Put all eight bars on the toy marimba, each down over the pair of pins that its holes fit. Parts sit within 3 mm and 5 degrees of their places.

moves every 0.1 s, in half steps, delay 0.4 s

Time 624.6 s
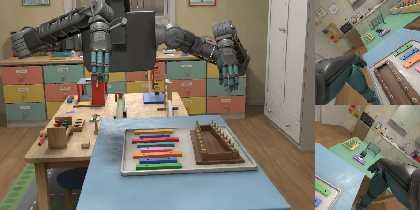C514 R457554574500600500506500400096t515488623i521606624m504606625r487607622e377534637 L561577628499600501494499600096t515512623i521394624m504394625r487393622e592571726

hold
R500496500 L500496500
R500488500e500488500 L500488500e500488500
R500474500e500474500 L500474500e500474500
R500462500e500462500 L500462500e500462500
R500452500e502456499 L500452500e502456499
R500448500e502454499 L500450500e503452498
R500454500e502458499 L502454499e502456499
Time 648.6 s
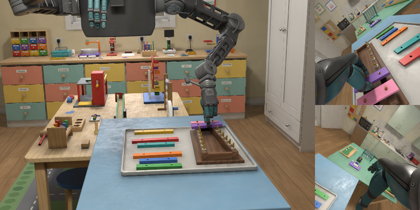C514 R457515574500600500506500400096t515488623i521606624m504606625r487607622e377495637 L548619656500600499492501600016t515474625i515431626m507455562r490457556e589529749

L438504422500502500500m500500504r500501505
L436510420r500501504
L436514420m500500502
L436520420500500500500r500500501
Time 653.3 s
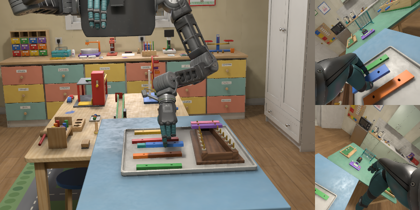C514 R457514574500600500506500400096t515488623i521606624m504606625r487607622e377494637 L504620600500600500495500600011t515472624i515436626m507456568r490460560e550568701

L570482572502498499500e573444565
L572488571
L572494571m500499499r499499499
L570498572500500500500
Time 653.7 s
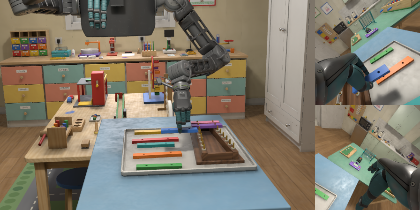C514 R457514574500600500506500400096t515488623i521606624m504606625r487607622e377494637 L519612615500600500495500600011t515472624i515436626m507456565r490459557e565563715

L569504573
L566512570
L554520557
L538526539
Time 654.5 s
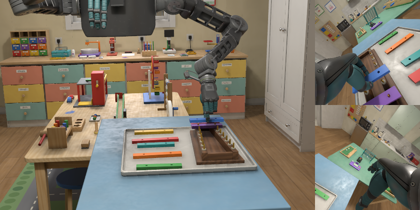C514 R457514574500600500506500400096t515488623i521606624m504606625r487607622e377494637 L547613644500600500493500600012t515472624i515436626m507455563r489457556e590532740

hold
hold
hold
L500502500
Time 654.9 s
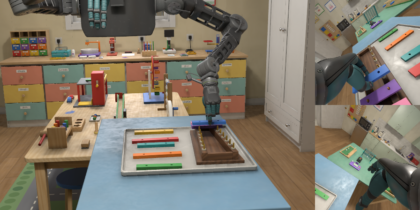C514 R457514574500600500506500400096t515488623i521606624m504606625r487607622e377494637 L549616646500600500493500600012t515472624i515436626m507455563r489457556e590530742

L499506498497498500500
L499510498
L497512500
L500510500499500498500
L502510499
L500512500
L500512500
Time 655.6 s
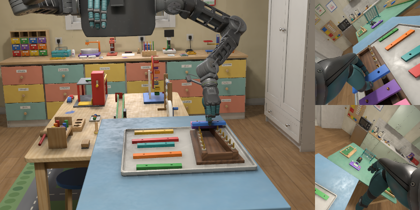C514 R457514574500600500506500400096t515488623i521606624m504606625r487607622e377494637 L548617646501600499492501600012t515472624i515436626m507455563r489457556e589532743

L500510500
L500510500
L500510500
L500510500t502488497r500499500
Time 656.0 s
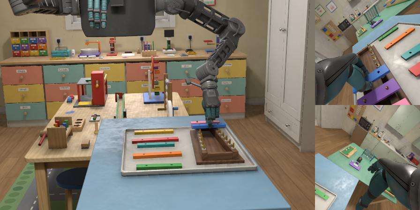C514 R457514574500600500506500400096t515488623i521606624m504606625r487607622e377494637 L548620646501600498492502600012t515472624i515436626m507455563r489457556e587535744

L500508500
hold
hold
L501502502t501491498i501510497
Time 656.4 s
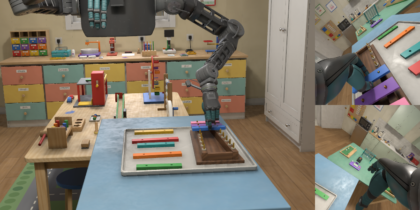C514 R457514574500600500506500400096t515488623i521606624m504606625r487607622e377494637 L548622646501600499492502600012t515472624i515436626m507455563r489457556e586536744

Lt500497499i500503499
Lt500501500i500499500
Lt500503500i500497500
Lt500505500i500496500
hold
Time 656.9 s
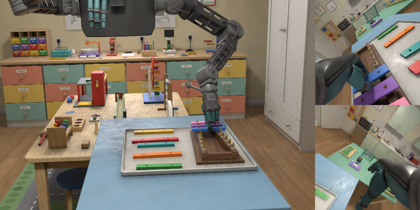C514 R457514574500600500506500400096t515488623i521606624m504606625r487607622e377494637 L548623646501600498492502600012t515472624i515436626m507455563r489457556e586537744

Lt500505500i500498500
Li500499500
L500500503t500506501
L498490501
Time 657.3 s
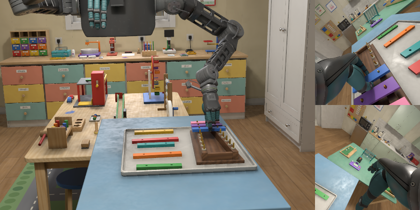C514 R457514574500600500506500400096t515488623i521606624m504606625r487607622e377494637 L549623646501600498492502600015t516474624i515432626m507455563r489457556e586537744

L494476502t499507501e514480495
L482458499t499506501
L464444492t499504500i500498500m500500501r500501501
L433452485501500502500t500497500i500499500m500501505r500502504
L409470479t500495500m500502507r500501505
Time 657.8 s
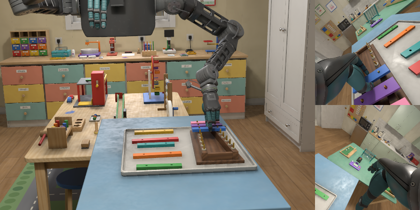C514 R457514574500600500506500400096t515488623i521606624m504606625r487607622e377494637 L548622646501600498492502600018t516476624i515431626m507455563r489457556e586537744

L395496477501502502500m500501508r501501505
L392514477i500501500m500500502r501501505
L395530477m499500502r500501505
L395538477m499500502r500501504
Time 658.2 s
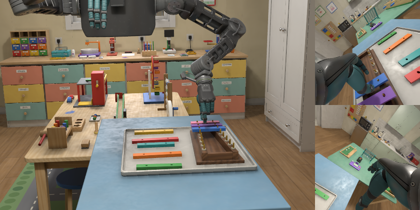C514 R457514574500600500506500400096t515488623i521606624m504606625r487607622e377494637 L541613644501600499492501600023t515480625i515430626m507455565r489458557e587536742

L397546478501502502500
L404552480m500500502e424556467
L425550484m500500502
L449544489
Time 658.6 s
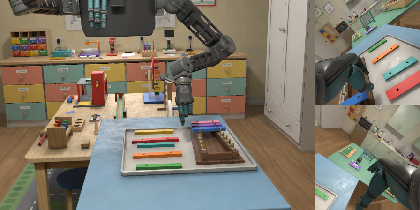C514 R457514574500600500506500400096t515488623i521606624m504606625r487607622e377494637 L518614639500600499493501600018t515476625i515430626m507456571r490459564e573556736

L474532495
L490518500
L500506500
hold
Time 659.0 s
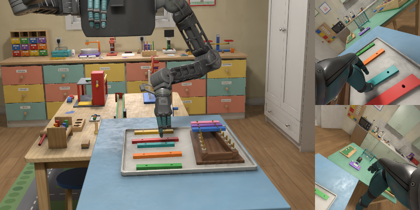C514 R457514574500600500506500400096t515488623i521606624m504606625r487607622e377494637 L498625635500600500494500600018t515476625i515430626m506457573r490460566e557569730

hold
hold
hold
L500504500t500501499i500498499
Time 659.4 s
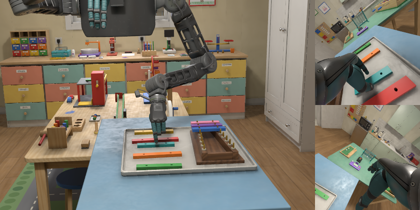C514 R457514574500600500506500400096t515488623i521606624m504606625r487607622e377494637 L494629635500600500494500600018t515476625i515430626m506457574r490460566e553571729

L500508500
L500510500502502499500
L500510500t500501500
L502510499500500500500
L500510500
L500510500
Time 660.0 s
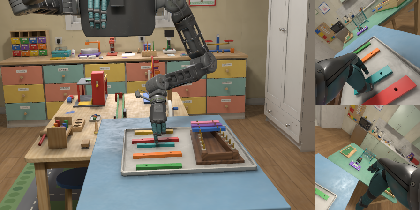C514 R457514574500600500506500400096t515488623i521606624m504606625r487607622e377495637 L494630634500600500494500600019t515477624i515429625m506457574r490460566e553571729

L500510500
L500508500
hold
hold
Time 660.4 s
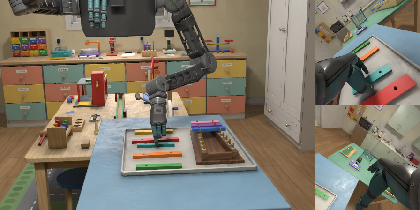C514 R457514574500600500506500400096t515488623i521606624m504606625r487607622e377494637 L495632634500600500495500600020t515478624i515428625m506457574r490460566e552571729

hold
L502502499t500496500i500503500
hold
Lt500496500i500503500
